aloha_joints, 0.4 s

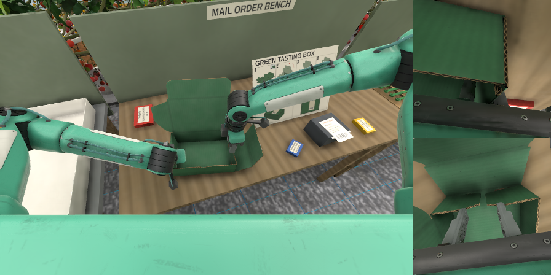R joints 99 28 -121 114 86 -63 -9, 478 -96 83, 1 0 -100, -100 -8 -1, 46. L joints 71 38 -110 130 26 -85 108, 457 135 34, 54 4 -84, -8 100 0, 17. Torso joints 637. Base. Head 0 55. Camera 124 1 637, 57 0 -82, 0 -100 0
[1.246, 0.665, -1.918, 2.261, 0.455, -1.489, 1.880, 0.16, 1.729, 0.482, -2.108, 1.997, 1.497, -1.095, -0.158, 0.42, 0.637, 0.000, 0.000, 0.000, -0.001, 0.960]

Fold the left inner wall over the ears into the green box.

[1.244, 0.681, -1.923, 2.263, 0.445, -1.479, 1.873, 0.06, 1.733, 0.488, -2.113, 2.001, 1.504, -1.091, -0.164, 0.44, 0.636, 0.000, 0.000, 0.000, 0.000, 0.960]
